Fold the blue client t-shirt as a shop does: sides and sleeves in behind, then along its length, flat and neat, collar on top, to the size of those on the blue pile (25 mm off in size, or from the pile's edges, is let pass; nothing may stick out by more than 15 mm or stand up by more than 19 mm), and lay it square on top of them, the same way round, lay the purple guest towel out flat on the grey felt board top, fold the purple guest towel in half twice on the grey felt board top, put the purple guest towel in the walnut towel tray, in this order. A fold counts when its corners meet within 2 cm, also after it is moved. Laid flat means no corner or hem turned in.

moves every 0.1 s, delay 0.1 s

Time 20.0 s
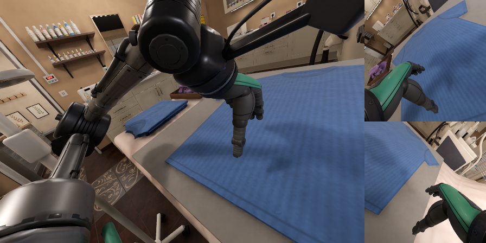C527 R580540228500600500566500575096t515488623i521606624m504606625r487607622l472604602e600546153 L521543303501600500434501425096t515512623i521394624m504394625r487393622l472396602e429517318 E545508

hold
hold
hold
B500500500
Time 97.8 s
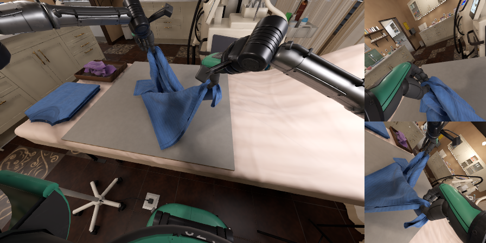C550 R523560345507595530454477586003t517543622i521560625m504561624r488556622l472558609e602547270 L464554408509593537539531413002t514459623i521443625m504441625r488445622l472444609e415510302 E512542

R520477513507492494500i499493498 L484482494505491494500
R519477515507492495500 L485482493505491494500
R519477515507492495500t500507498 L485483492504490494500e490494491
R519477516506492495500 L485482492504490494500
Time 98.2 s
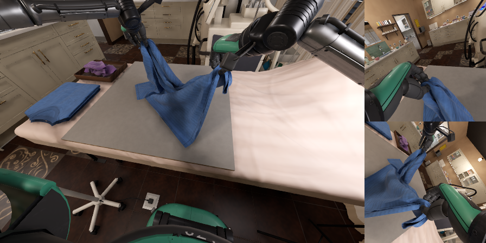C550 R531551351511591540442473577003t517542622i521559625m504561624r488556622l472558609e606543268 L458546405512589545553532422002t514459623i521443625m504441625r488445622l472444609e409509299 E512542

R518478517506492494500m500497500 L485482491504491494500
R517479517506492494500t500507497r500499500l500499500 L485483491505492494500
R517479518507493495500i500492498 L484483490504491494500
R518479519507493495500r500499500l500499500e502490499 L485482489504491494500
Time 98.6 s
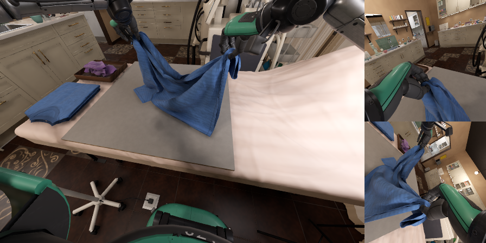C550 R539541358513586549432472568002t517543622i521560625m504560625r488556622l472558609e607539267 L451539402513584552566532432002t514459623i521443625m504441625r488445622l472444609e405508295 E512542

R518479519506492495500t500508497r500499500 L486482489504492494500
R518480518505492495500 L486483489504492494500
R515482517505493496500m500497498 L487484490504492495500
R513485516505495496500l500499500 L488487491503493496500
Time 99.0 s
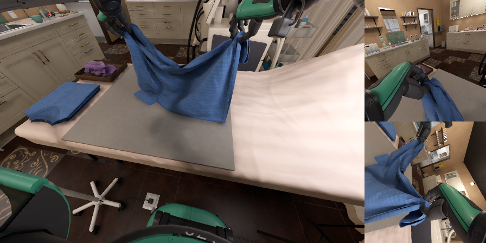C550 R546532366513581557423472557002t517542622i521559626m504560625r488555622l472557609e607536267 L445532398514580559576529442002t514459623i521443625m504441625r488445622l472444609e400508291 E512542

R510488512504496497500 L492490493502495497500e496497495
R507491508503497498500m501497499 L494492495502497498500e497497496
R504495504 L497495497501498499500e498498497
R501498501501500499500 Le500500500
